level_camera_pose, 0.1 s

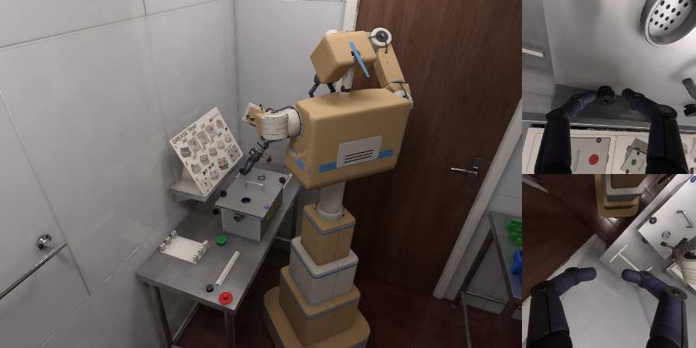R 295 595 1551, 0 100 0, -95 0 -30, 33, tips 0 -25 130, 0 24 130. L -83 962 1497, -51 86 -1, 2 0 -100, 36, tips 0 27 146, 0 -26 146. Base. Camera 1173, 0 55 84, 100 0 0
R574649638500600500405500470033t500500500i500500500 L479741624449586499502500400036t500500500i500500500 B500500500

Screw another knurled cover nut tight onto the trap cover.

R574649638500600500405500470032 L477741626449586492516500401034i500501500
